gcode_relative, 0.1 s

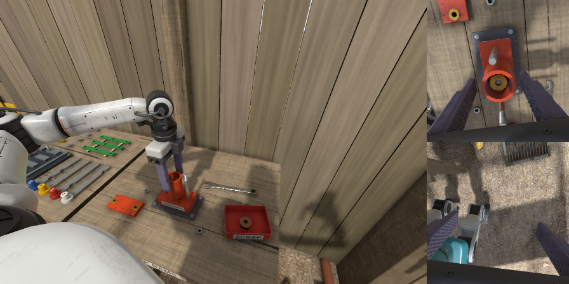R 300 -270 361, 0 0 -100, 0 -100 0, 128. L 367 417 127, 0 -1 -100, 93 36 0, 72. Base. Camera 138 56 547, 64 53 -56, 64 -77 0

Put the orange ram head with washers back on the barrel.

T2 G91 G1 X0.1 Y0.2 Z1.0 A0.0 B0.0 C0.0 S75.6
